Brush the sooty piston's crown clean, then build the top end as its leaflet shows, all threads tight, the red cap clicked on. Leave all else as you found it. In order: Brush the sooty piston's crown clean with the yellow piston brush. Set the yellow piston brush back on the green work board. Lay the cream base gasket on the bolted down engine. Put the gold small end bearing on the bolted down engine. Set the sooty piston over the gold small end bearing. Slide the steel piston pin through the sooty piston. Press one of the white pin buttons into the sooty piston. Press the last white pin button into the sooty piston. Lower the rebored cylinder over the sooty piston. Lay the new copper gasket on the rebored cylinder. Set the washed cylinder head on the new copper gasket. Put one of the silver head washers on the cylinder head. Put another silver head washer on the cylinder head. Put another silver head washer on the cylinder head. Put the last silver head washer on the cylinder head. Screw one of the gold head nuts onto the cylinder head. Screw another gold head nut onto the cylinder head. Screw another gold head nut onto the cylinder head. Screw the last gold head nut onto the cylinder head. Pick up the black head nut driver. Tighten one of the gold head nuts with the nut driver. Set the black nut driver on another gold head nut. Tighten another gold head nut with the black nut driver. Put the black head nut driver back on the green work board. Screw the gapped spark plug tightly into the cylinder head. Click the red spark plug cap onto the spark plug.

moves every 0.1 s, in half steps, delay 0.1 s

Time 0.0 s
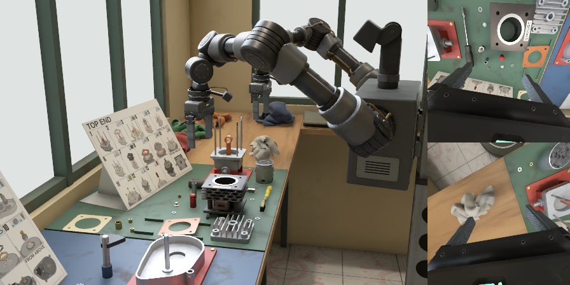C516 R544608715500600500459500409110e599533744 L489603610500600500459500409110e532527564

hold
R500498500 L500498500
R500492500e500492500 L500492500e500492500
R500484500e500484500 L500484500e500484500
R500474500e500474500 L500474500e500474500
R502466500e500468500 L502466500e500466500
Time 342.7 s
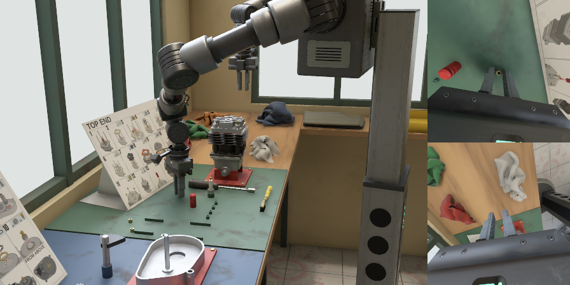C516 R529588747500600500593500463018e577493774 L470652627500600500455500589020e476541582

L500500500500500500489
hold
hold
hold
L500498498500500500497
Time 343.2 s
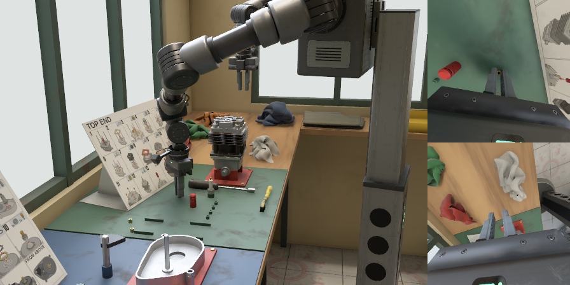C516 R529588746500600500593500463018e576493774 L470653627500600500455500589010e476541582

hold
hold
L500500500
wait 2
L502492500
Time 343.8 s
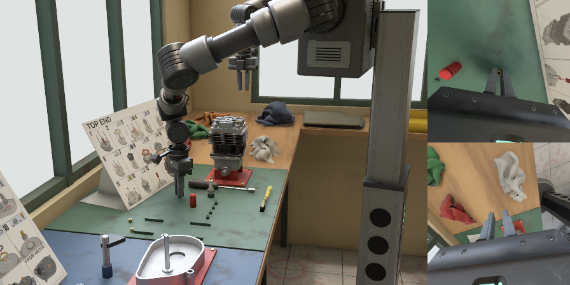C516 R529588746500600500593500463018e577493774 L470652626500600500455500589009e476541582

L502480502500498500500
L507462511500490500500
L513446524500482500500
L523428541500470500500
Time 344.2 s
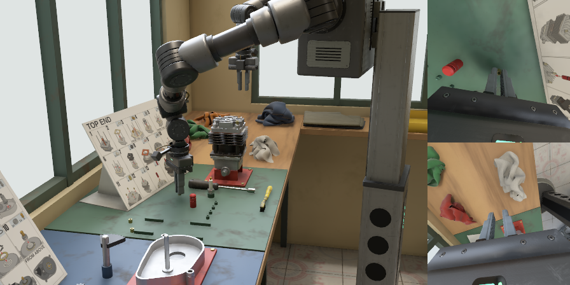C516 R529588746500600500593500463018e576493774 L471648627500600500452500588009e474538581

L530414552500460500500
L537406561500454500500e490456531
L537402561500452500500
L539402563500452500500
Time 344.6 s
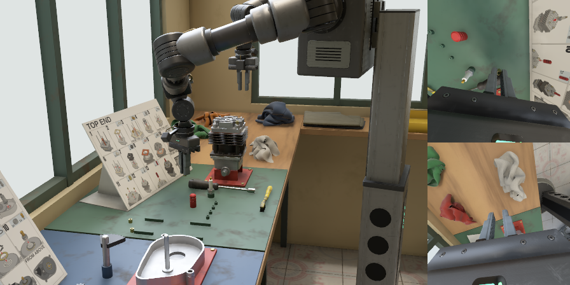C516 R529588746500600500593500463018e576493774 L476634636500600500434500575009e473533584

L539402563500452500500e495436556
L539402563500452498500e498420568
L537400563500452498500e502408571
L539400561500452498500e508406569
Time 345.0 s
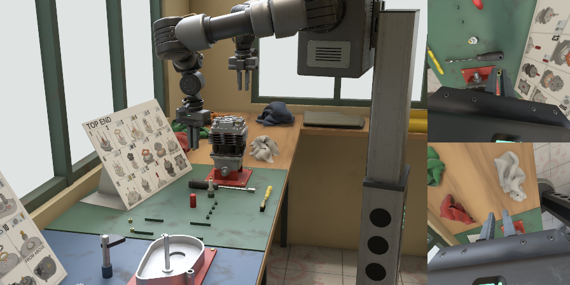C516 R529588746500600500593500463018e576493774 L484613649500600500412499548009e472517597

L539404563500450500500e514406568
L544416572500444500500e525412577
L551434580498436498500e538430587
Re500494498 L556456591500428498500e545454596
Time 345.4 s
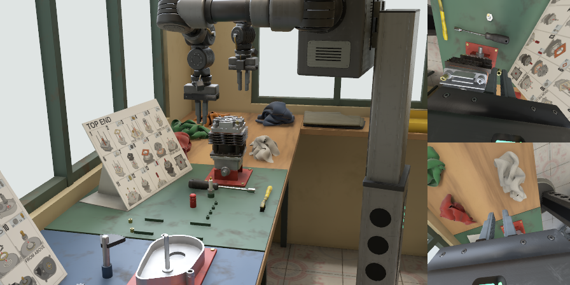C516 R529588746500600500593500463018e576493774 L490598659499600500402499521009e474504606

L557478595500426500500e553470595
L550486586500434500500e549488582
L542492569500446500500e544500568
L529494548500462500500e526506539
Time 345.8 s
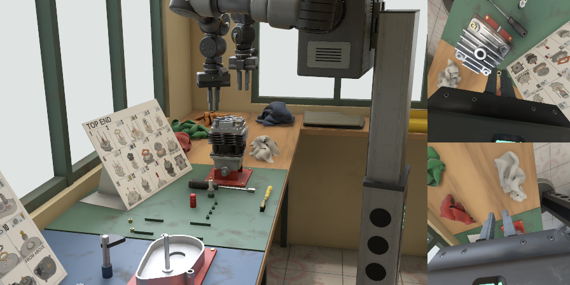C516 R529588747500600500593500463018e576492774 L501592678500600499404500472009e485498627

L519498528502476500500e517506524
L509498513502488500500
hold
L500500500
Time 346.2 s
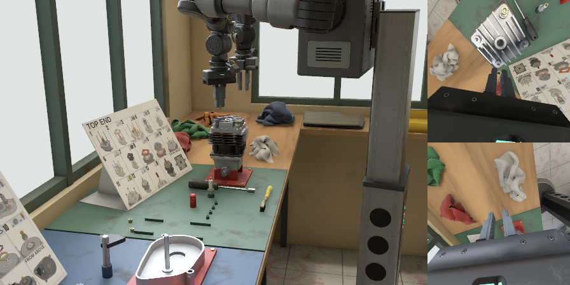C516 R529588747500600500593500463018e576492774 L505591684500600500409500458009e488498630

hold
hold
L500506498
L500514498
L502522496
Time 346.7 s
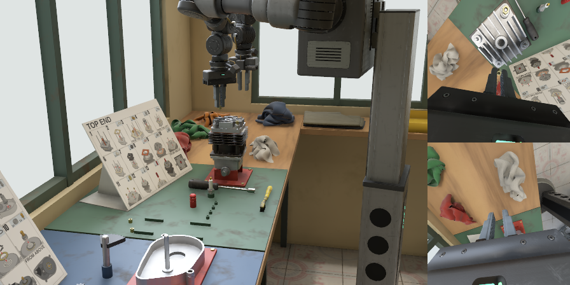C516 R529588746500600500593500463018e576492774 L505592683500600500409500458009e488499630

L502524498500500498500
L500520498
L500516498
hold
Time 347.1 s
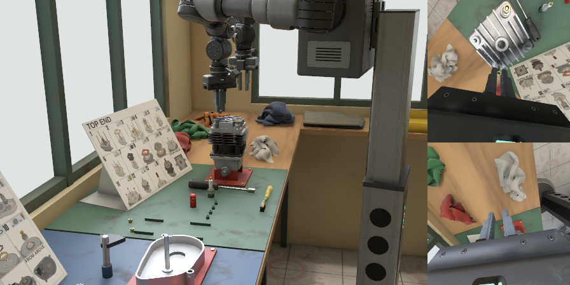C516 R529588747500600500593500463018e576492774 L505596683501600500409501458009e488502630

L500504500
hold
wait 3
L500502498
L500504498
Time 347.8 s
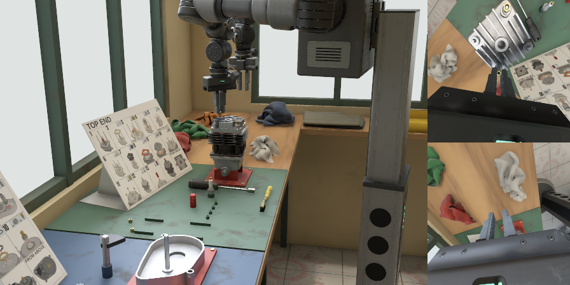C516 R529588747500600500593500463018e576492774 L505597683501600500409501458009e488503630

L500506498
L500506500
L500506500
L500500500
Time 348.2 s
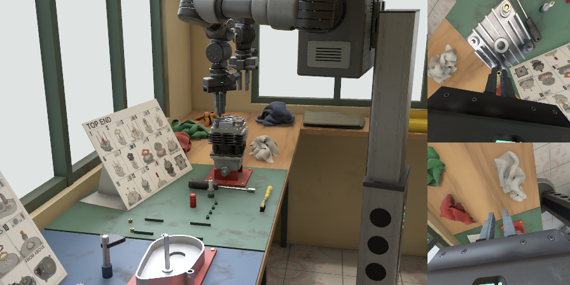C516 R529588746500600500593500463018e576492774 L505598683500600500409501458009e488503630

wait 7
L500502500
hold
hold
L500502500498500502500
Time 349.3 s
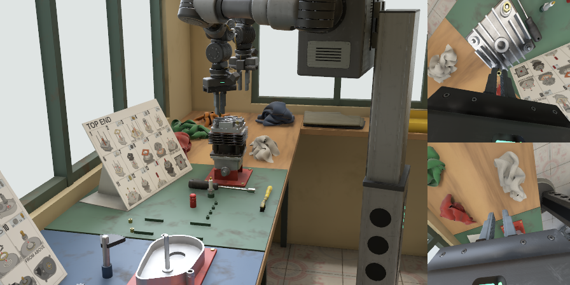C516 R529588747500600500593500463018e576492774 L505598683501600500409501458009e488503630

hold
hold
L500502498
hold
L500504498
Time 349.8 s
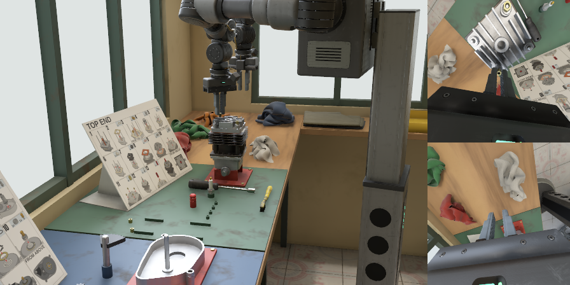C516 R529588747500600500593500463018e576492774 L505598683500600499409499458009e488504631

hold
L500504498
L500502498
L500504498
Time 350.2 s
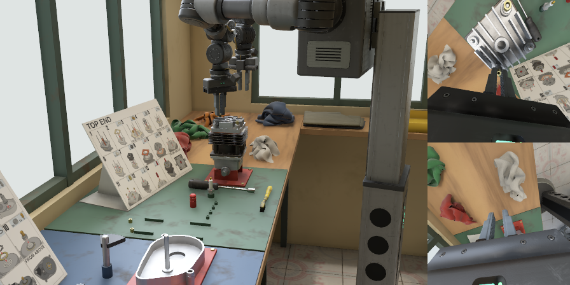C516 R529588747500600500593500463018e576492774 L505599683500600500409500458009e488504631

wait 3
L500502498
hold
L500502500
hold
L500504498
L502502498
L500502498
hold
L498504498
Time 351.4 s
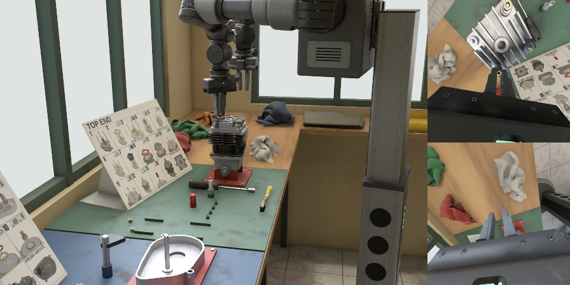C516 R529588747500600500593500463018e576492774 L505599683500600500409500458009e488504631

L498502500
L500502500
hold
L500504502
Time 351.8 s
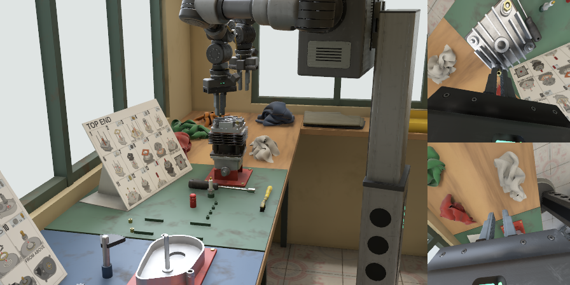C516 R529588746500600500593500463018e576492774 L505599683500600499409500458009e488504631

L502504502
L502502500
L504502500
hold
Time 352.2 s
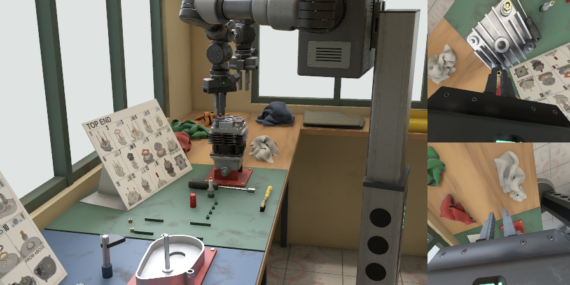C516 R529588746500600500593500463018e576492774 L505599683500600499409499458009e488504631

L504502498
L504502496
hold
L502502496500500498500
L503504494
L501502494
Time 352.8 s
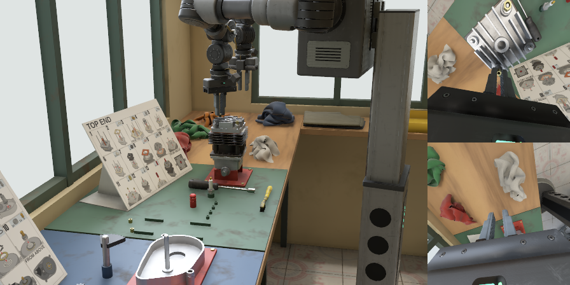C516 R529588747500600500593500463018e576492774 L505599683499600500409499458009e488504631

hold
L498502496
L498504498
hold
L498502500
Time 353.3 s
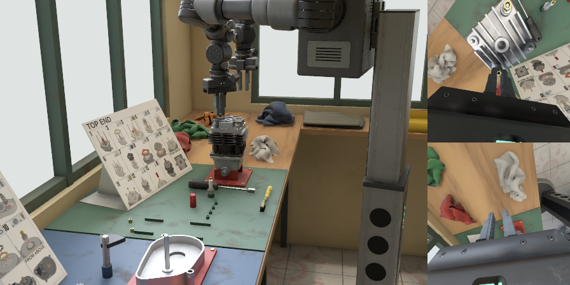C516 R529588747500600500593500463018e576492774 L505599683500600500409500458009e488504630

hold
L498504502
hold
hold
L498502502
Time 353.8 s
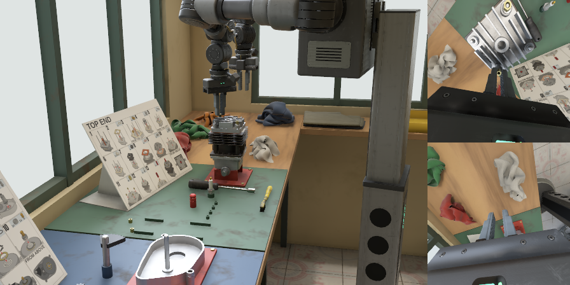C516 R529588746500600500593500463018e576492774 L505599683500600500409500458009e488504631

L498502504
L497502508
L499502508
L500500500500500500500
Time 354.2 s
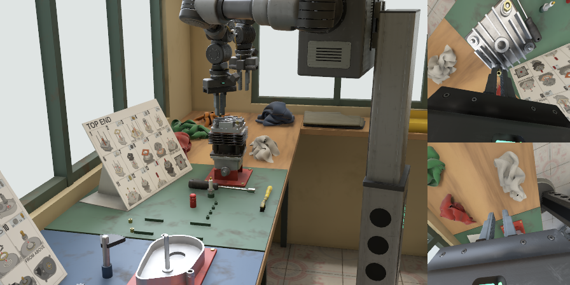C516 R529588746500600500593500463018e576492774 L505599683500600499409500458009e488504631

hold
hold
hold
hold
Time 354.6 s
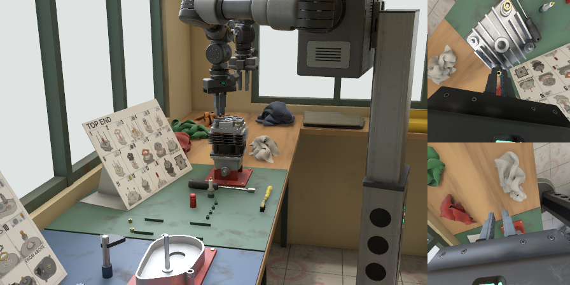C516 R529588747500600500593500463018e576492774 L505599683501600499409500458009e488504631

L500500502500546500500
L500500502500590500500
L500500502502622498500e507468507
L500500502502624498500
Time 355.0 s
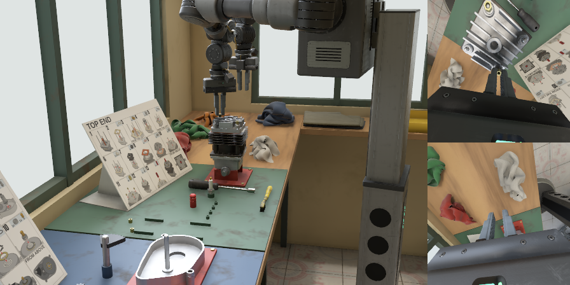C516 R529588746500600500593500463018e576492774 L505599683501600499400501503009e489501632

L500500502502626498500
L500500502500626500500e516462514
L498500502500626500500e513474512
L498500502500626500500
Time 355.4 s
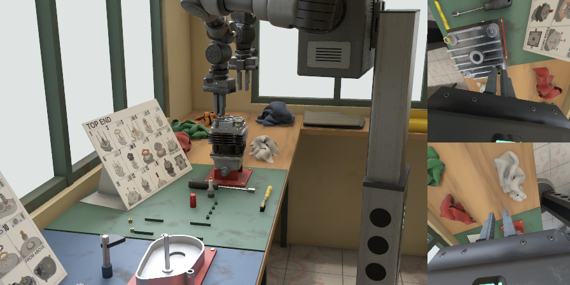C516 R529588746500600500593500463018e576492774 L505599683501600499426501567009e491497633

L498500502502626500500e500498500
L498500502502626500500e500500500
L498500502502624498500e498502498
L498500502500626498500e500500500
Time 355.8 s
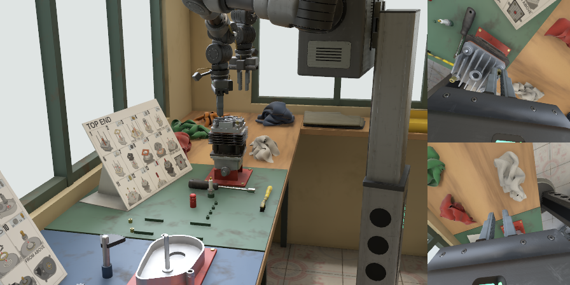C516 R529588746500600500593500463018e576492774 L505599683500600499498501600009e492495634

L498500502502626500500e500500500
L498500502502622500500e498502498
L498500502502594500500
L498500502500566500500
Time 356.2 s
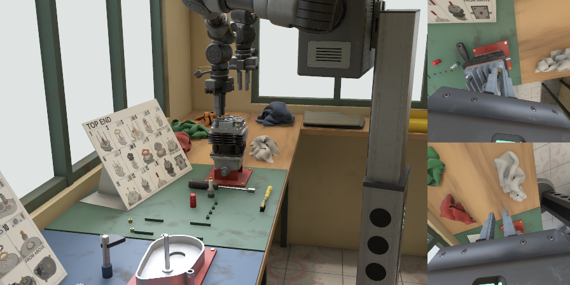C516 R529588746500600500593500463018e576492774 L505599683501600499570500571009e492495634

L498500502500548500500e502496502
L500500502500542500500e496504498
L500500502502540500500e495508495
L500500502502546500500
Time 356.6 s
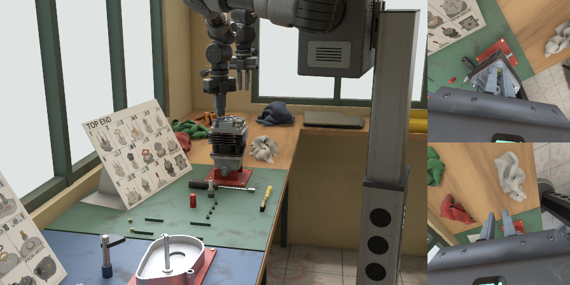C516 R529588746500600500593500463018e576492774 L505599683500600498590500544009e492494635

L500500502502572498500e498500498
L500500502500600498500e500498500
L500500502500618498500e496506498
L500500502502624500500
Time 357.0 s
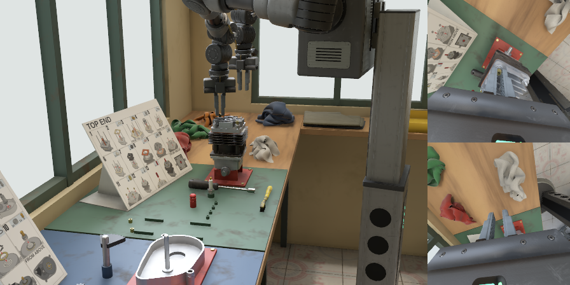C516 R529588746500600500593500463018e576492774 L505599683501600499599499485009e492494634

L500500502502626498500e500500500
L500500502502626498500e498504498
L500500502500626498500e495508495
L500500502502626500500e500502500
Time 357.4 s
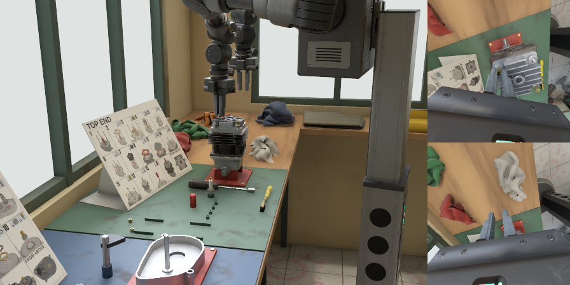C516 R529588746500600500593500463018e576492774 L505599683501600499565499424009e492494634

L500500502502626500500
L500500502500618500500
L500500502500580498500
L500500502500538500500
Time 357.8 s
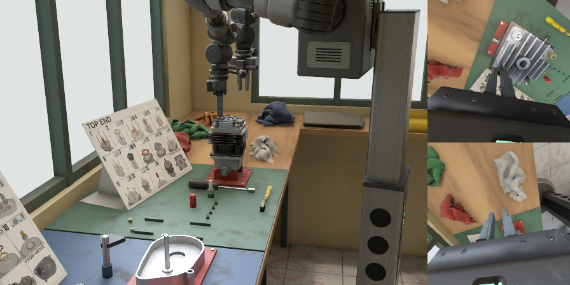C516 R529588746500600500593500463018e576492774 L505599683500600499492499400009e493493635

hold
hold
hold
L500500502500498500507
hold
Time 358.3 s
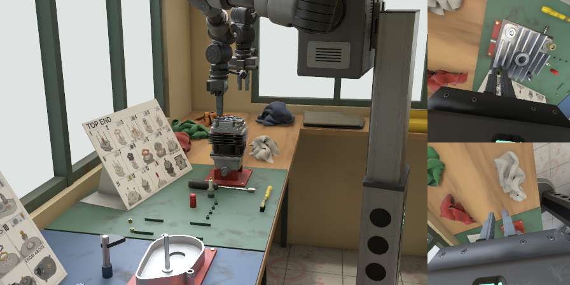C516 R529588746500600500593500463018e576492774 L505599683500600499483499401009e494491636

hold
hold
L500500498500476500500
L500500498500434500500
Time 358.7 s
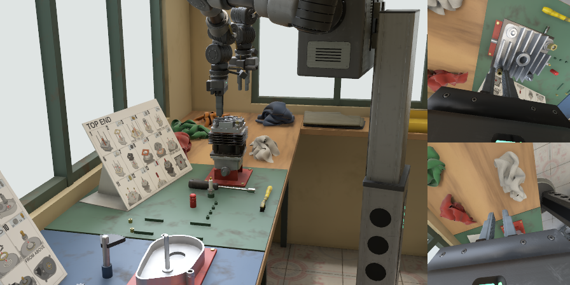C516 R529588747500600500593500463018e576492774 L505599684500600499484499401016e494492636

L500500498500396500500
L500500500500378500500
L498500500500374502500
L500500500500376502500
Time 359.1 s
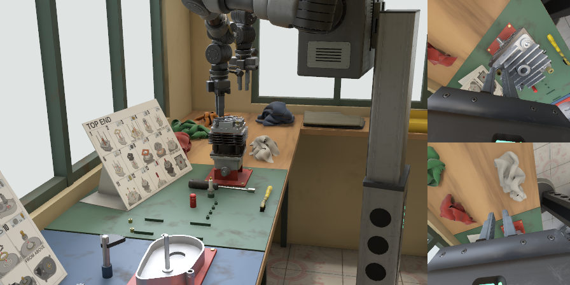C516 R529588746500600500593500463018e576492774 L505599684501600499538499407016e491496634

L500500500500376502500
L500500500500376500500
L500500500500376500500
L500500500498378500500e496520498
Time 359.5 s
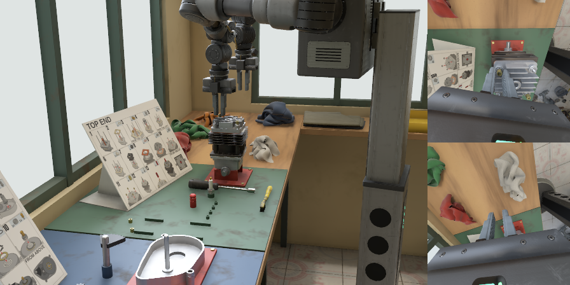C516 R529588747500600500593500463018e576492774 L504599684500600499593499464016e489502632

Re498500500 L500500500498376502500e500510500
Re498500500 L500500500498374502500e502498502
L502500500500374502500e498500502
L500500500500376502500e500494502
